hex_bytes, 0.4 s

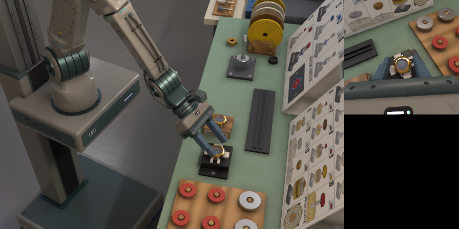R 103 876 802, 62 66 -42, -56 1 -83, 50. Camera 1823, -1 69 73, 100 2 0

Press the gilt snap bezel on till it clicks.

7ED7F67FD800800800B61
